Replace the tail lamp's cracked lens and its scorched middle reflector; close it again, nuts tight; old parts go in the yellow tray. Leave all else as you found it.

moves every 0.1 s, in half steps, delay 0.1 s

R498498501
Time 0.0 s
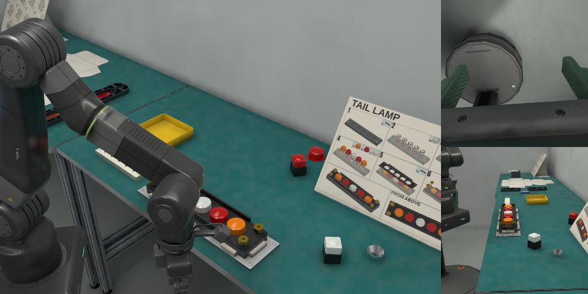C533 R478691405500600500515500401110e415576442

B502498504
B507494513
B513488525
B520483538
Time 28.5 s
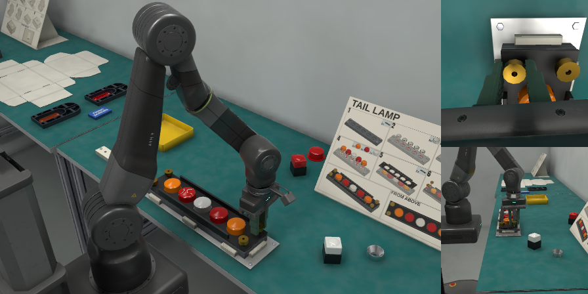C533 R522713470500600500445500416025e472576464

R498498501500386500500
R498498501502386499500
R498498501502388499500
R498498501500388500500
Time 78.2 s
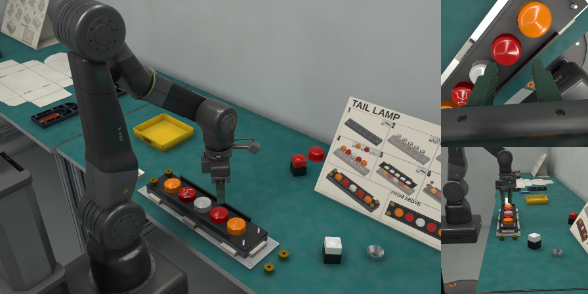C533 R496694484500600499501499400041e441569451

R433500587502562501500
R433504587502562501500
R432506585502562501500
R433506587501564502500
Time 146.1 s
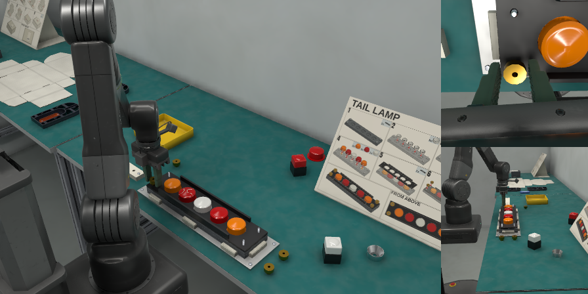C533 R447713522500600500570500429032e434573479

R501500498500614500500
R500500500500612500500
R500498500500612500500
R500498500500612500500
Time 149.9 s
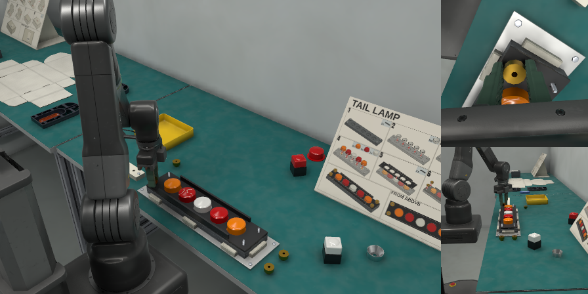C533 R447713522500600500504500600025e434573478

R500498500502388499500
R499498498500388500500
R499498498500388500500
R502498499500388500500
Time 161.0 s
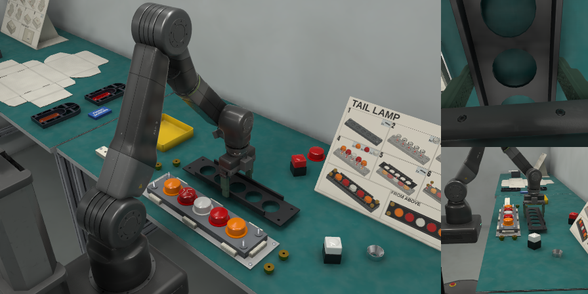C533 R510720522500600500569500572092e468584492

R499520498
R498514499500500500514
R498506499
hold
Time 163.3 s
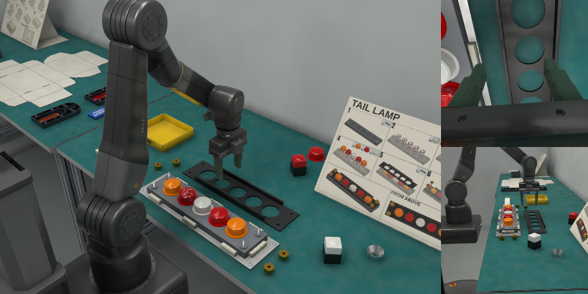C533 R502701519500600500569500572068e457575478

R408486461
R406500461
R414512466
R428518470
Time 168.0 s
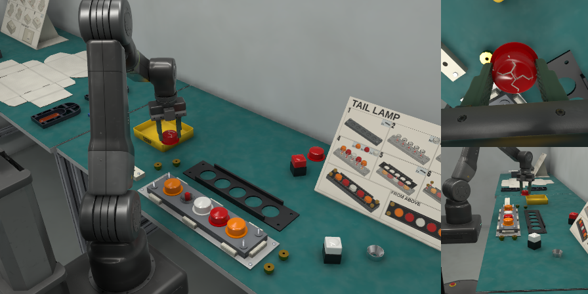C533 R455700569500600499597500523049e437584502

R468510604502528501500
R471518597502528501500
R476524585500526500500
R482526557500522500500
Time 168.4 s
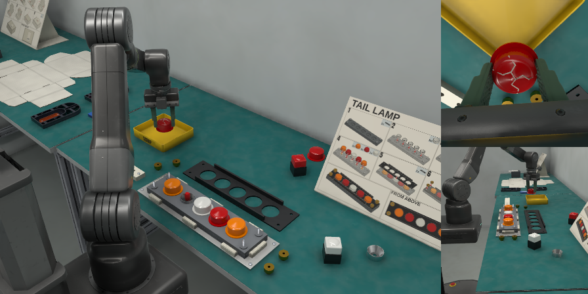C533 R449703589500600500600500505049e434592513

R490526530502514499500
R496514509502508501500
R500504500
R501498498
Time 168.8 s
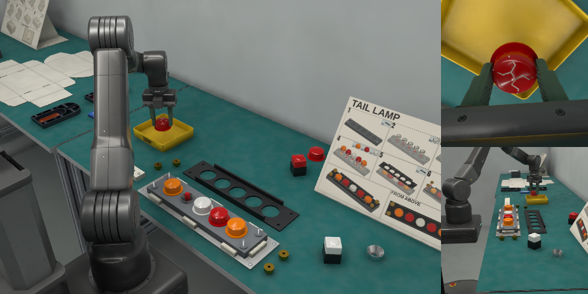C533 R446708598500600500600500493049e433599521

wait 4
R501496496
hold
hold
R499498496
hold
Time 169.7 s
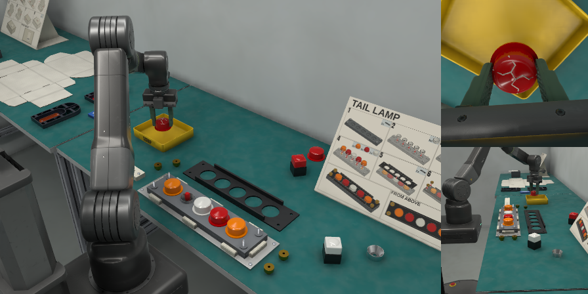C533 R447708598500600500600500493049e433598521

R501510496
R505532495
R505550496
R501556498
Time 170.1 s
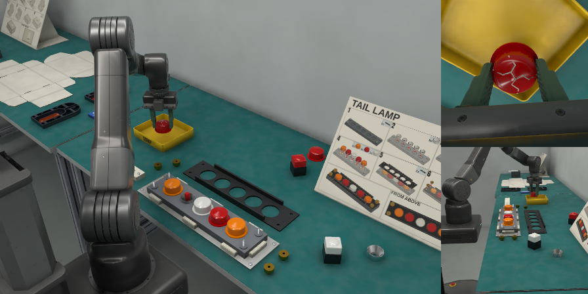C533 R447711597500600500600500493049e433600522

R499546498
R499528498
R501510498502500499514
hold
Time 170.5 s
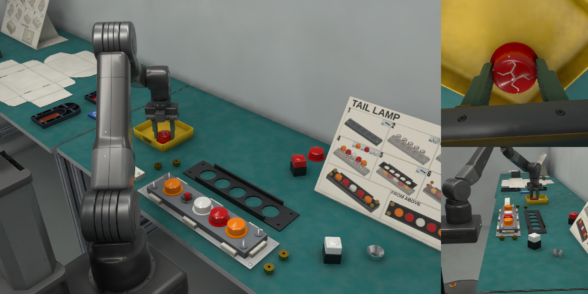C533 R447721597500600500600500493049e433604526

hold
R499498498
hold
hold
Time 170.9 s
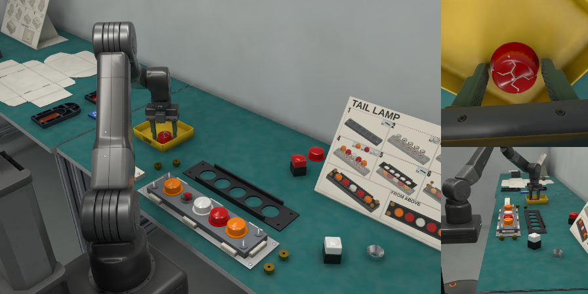C533 R447721597500600500600500493063e433604526

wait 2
R499486498
R499474498
R499466498
R505462496500500500506
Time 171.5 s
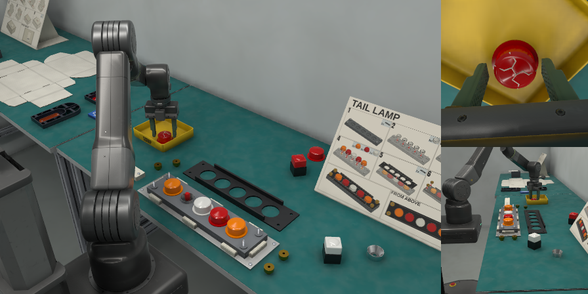C533 R447718597500600500600500493063e433603525

R530456490500502500500
R562454485500506500500
R589462478500508500500
R603474476500510500500
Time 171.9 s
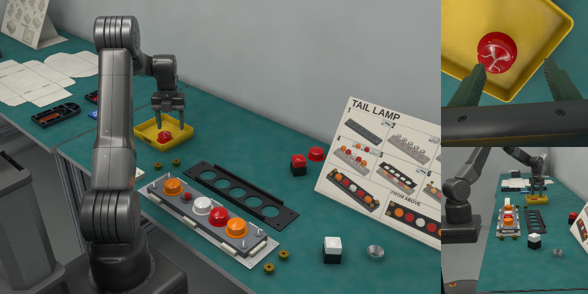C533 R456709595500600500599500490069e437599521

R611482474500510500500
R613488473499508498500
R613490473499508498500
R611492474500508500500
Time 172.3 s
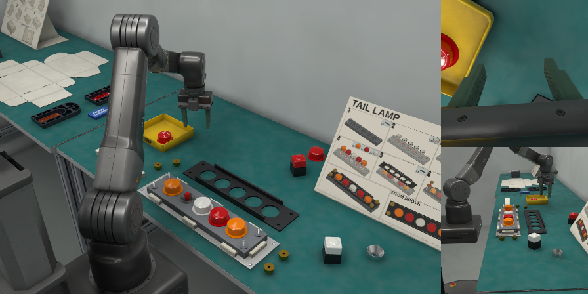C533 R480706590500600500599500484069e448597518

R611494474500508500500
R613496473499508498500
R613496475499508498500
R611498474500508500500
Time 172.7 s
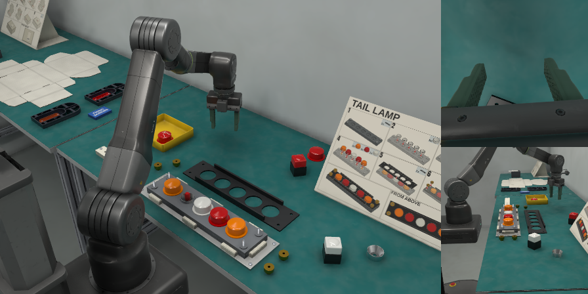C533 R504705585500600500597500478069e460599517

R611500474500508500500
R613500473500508500500
R613500475501508498500
R611500474501508498500
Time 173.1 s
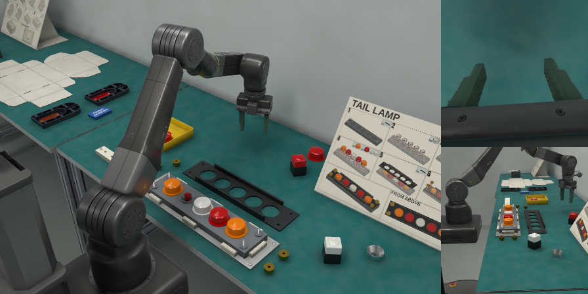C533 R529705579499600500596501472069e473604516

R609500474500508500500
R611502474500508500500
R613506475499508498500
R611508474499508498500
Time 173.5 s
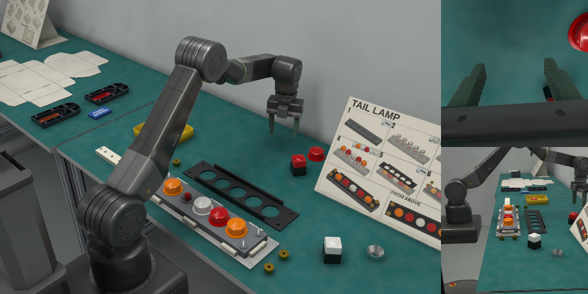C533 R553706574500600500594500466069e487612516

R603512476500508500500
R592514479502508499500
R566518484501506498500
R541518489499504498500
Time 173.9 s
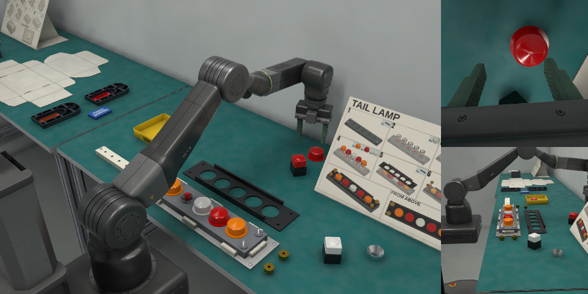C533 R574709570500600500592501461069e501626516

R517514495
hold
R498500501
hold
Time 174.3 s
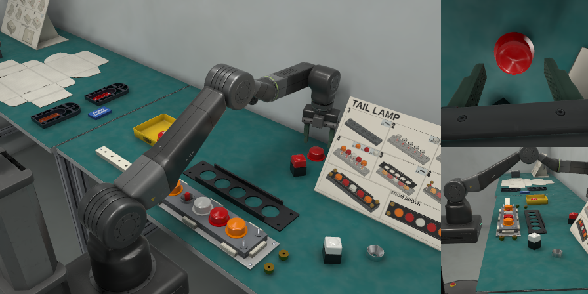C533 R578712569500600500591500460069e504631516

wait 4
R498498499
hold
hold
R498514499
R498532499
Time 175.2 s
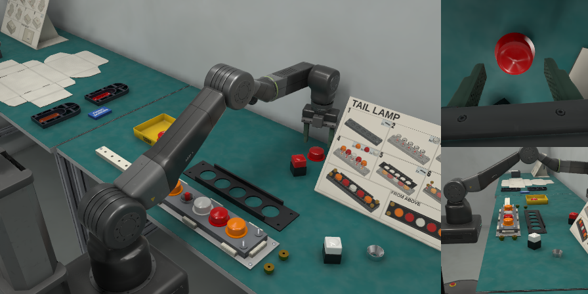C533 R578712569500600500591500460069e504631516

R498540499
R500536500
R499530498
R498520499
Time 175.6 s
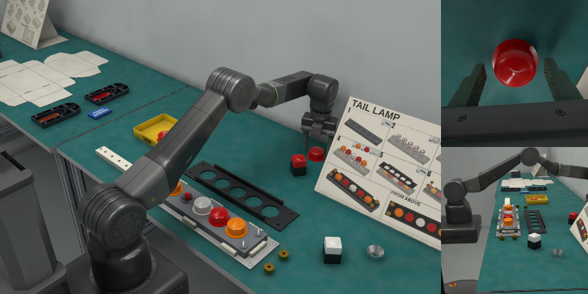C533 R578720569500600500591500460069e505634517

R498508499
hold
hold
R499498498500500500476
hold
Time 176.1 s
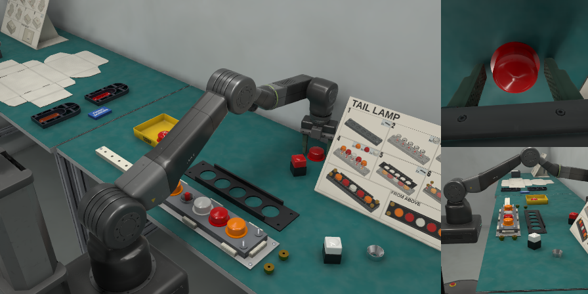C533 R578722569500600500591500460069e505635518

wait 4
R498498499500500500496
hold
hold
R498494501500500500505
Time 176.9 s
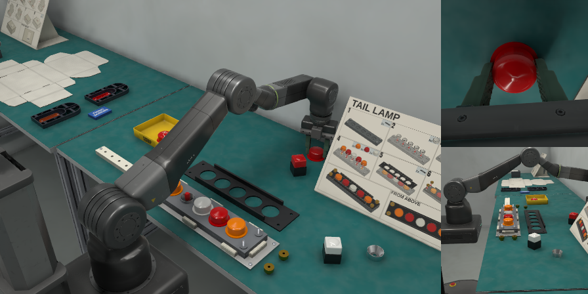C533 R578722569500600500591500460047e505635518

R498486499
R492458494502490499500
R482430486502480499500
R460416476500472500500
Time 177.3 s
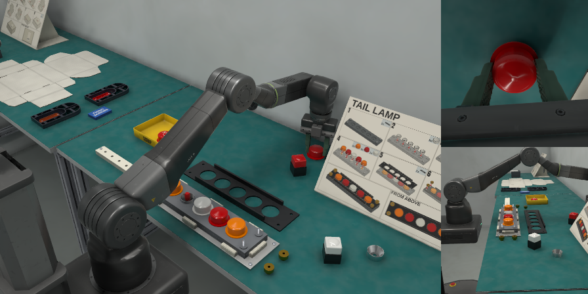C533 R577719569500600500593500462047e505633517

R436422464498468501500
R419436454500466500500
R411450448500466500500
R406464443498466501500
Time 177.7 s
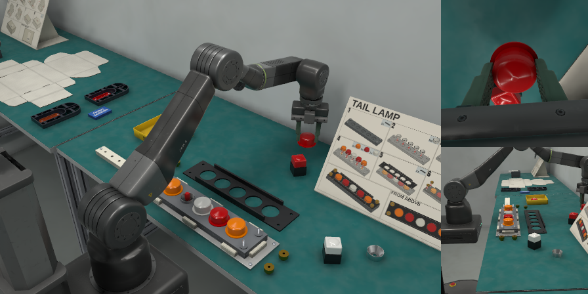C533 R563702560500600501599500487047e491606507

R403474442498468501500
R401480442500470500500
R401486442500472500500
R403490440499472502500
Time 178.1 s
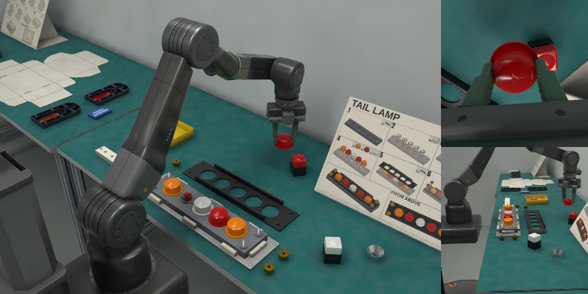C533 R545697550501600500600499508047e480593499

R401494442499474502500
R401496442500474500500
R401498440500474500500
R403500440498474501500
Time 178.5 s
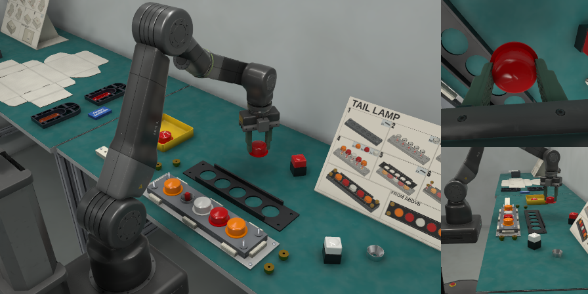C533 R524696537501600500596499528047e467582488

R403502440498474501500
R401502440501474502500
R401502440501474502500
R401504442500472500500
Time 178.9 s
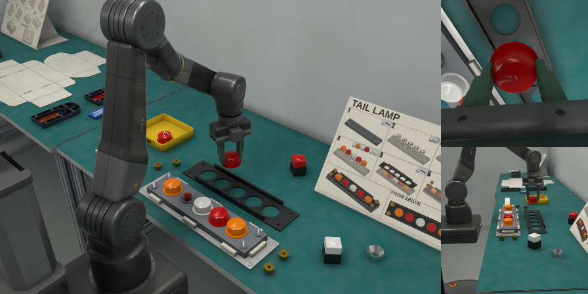C533 R503696525500600500589500546047e454574476

R404508443500472500500
R408512444499474502500
R418516450499476502500
R442520464500480500500
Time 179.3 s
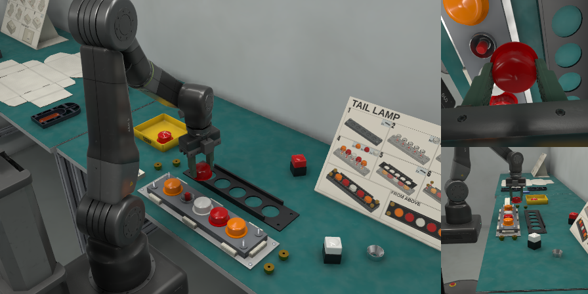C533 R480698511500600500576500565047e442570462

R465520478500484500500
R485516490
R495508497
hold
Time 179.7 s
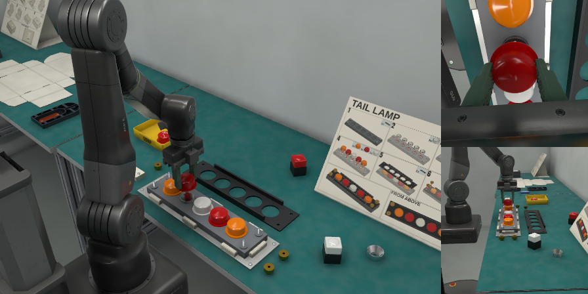C533 R473702507500600500569500572047e441570461

hold
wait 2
R502502501
hold
hold
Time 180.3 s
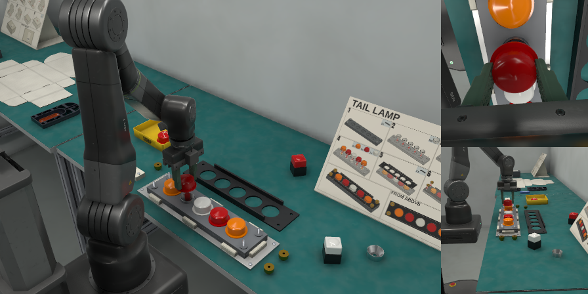C533 R473703507500600500570500572047e441570462

hold
R499520498
R502542499
R502552501
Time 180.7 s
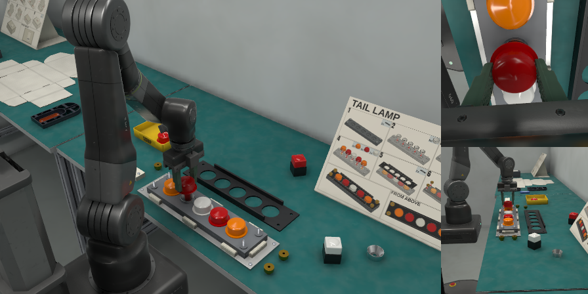C533 R473706507500600500570500572047e442570464

R501548502
R499536498
R499520498500500500515
hold
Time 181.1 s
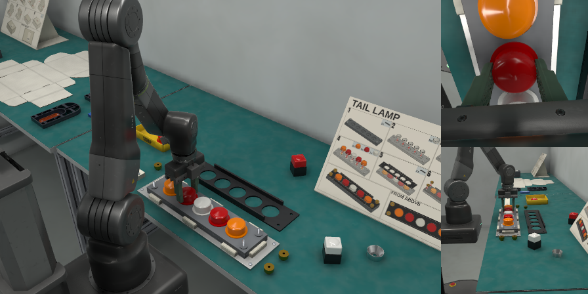C533 R473715507500600499570500572047e446573476

R500502500
hold
hold
hold
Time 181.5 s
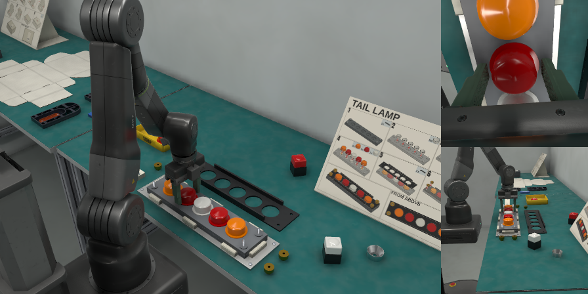C533 R473715507500600500570500572062e446573477

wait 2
R500488500
R500474500
R500466500
R503462495502500499506
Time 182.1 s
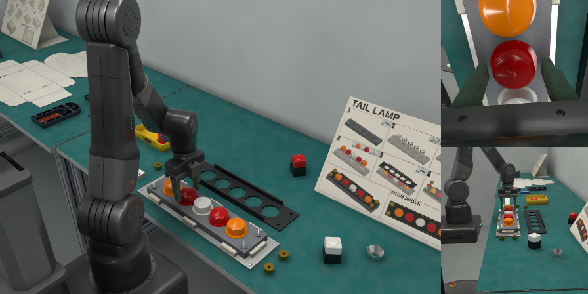C533 R473712507500600500570500572062e445572474

R513454486
R527448472
R542466457
R551490451
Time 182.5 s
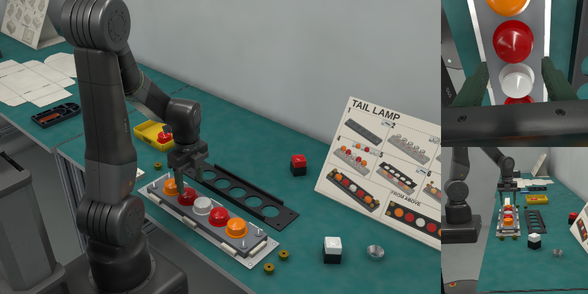C533 R477702503500600501570499572066e442570461

R541510462
R525516479
R512514491
R503508497
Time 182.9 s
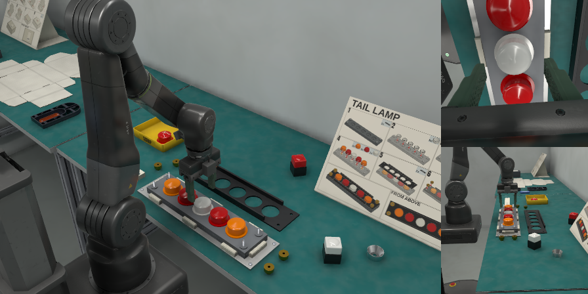C533 R485704496500600501570500572068e444570460

R499504498
hold
hold
hold
R498516501
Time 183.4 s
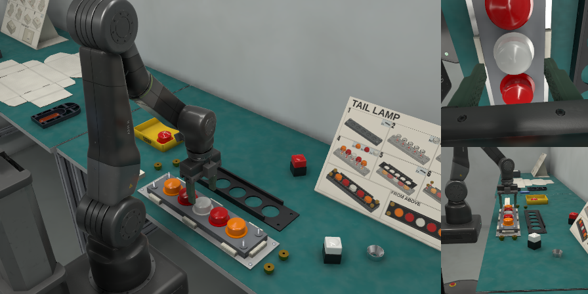C533 R485705496500600500570500572068e445570461

R498532501
R498540501
R500536500
R500530500
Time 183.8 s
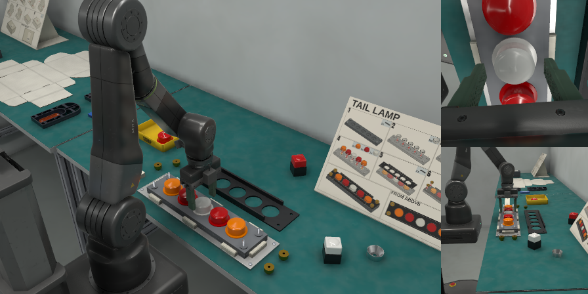C533 R485712496500600500570500572068e450572469

R500520500
R500510500
hold
R499500498
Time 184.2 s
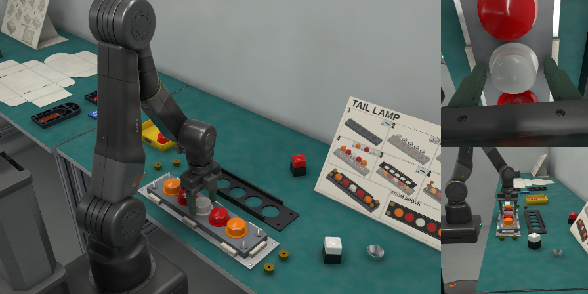C533 R485715496500600500570500572068e452573473

R499500498500500500477
hold
hold
hold
R500498500500500500494
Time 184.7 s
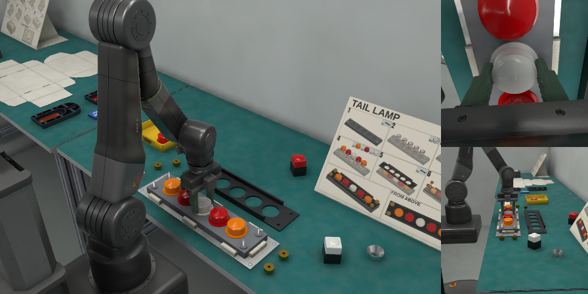C533 R485715496500600500570500572049e452573473

hold
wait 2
R499484498
R498468499
R498458499
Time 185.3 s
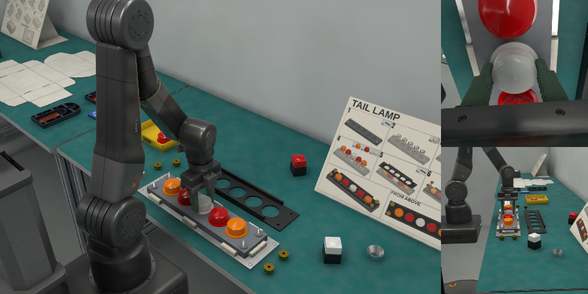C533 R485713496500600500570500572049e451573471

R503456503
R523454523500502500500
R544458546500506500500
R564470566498508501500
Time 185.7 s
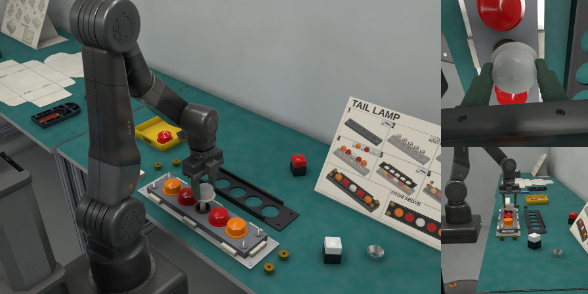C533 R488703499500600500570500571049e446570463

R575482577500506500500
R579492582500506500500
R578498580500508500500
R578502580502508499500
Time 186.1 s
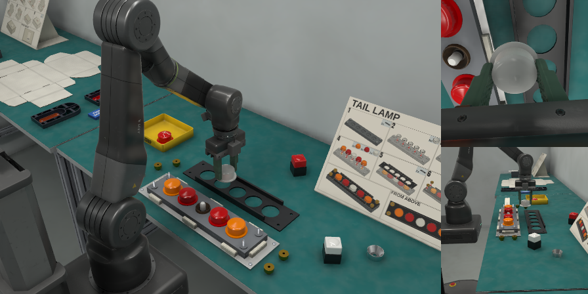C533 R506700518499600499575501567049e457575476

R578508580502506499500
R576522579501506498500
R570536574499508498500
R558554559500508500500
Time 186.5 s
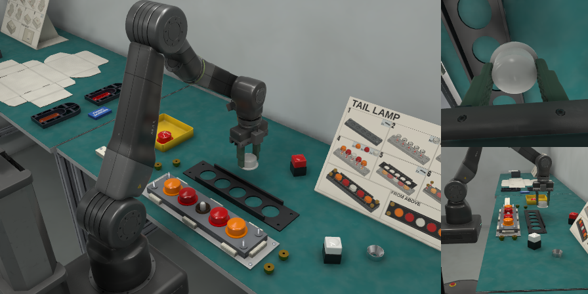C533 R520703533500600500577500563049e466581487

R543566542502508499500
R523560523
R507544509501504498500
R500522500
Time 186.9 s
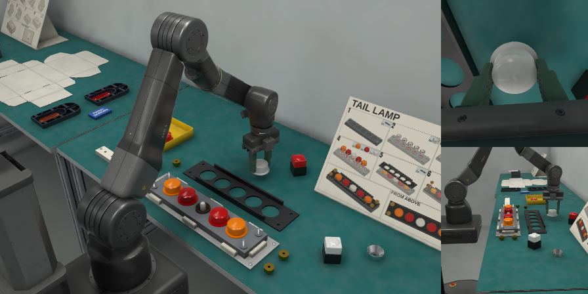C533 R528716541500600500580500560049e476592499

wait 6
R498498499
hold
hold
hold
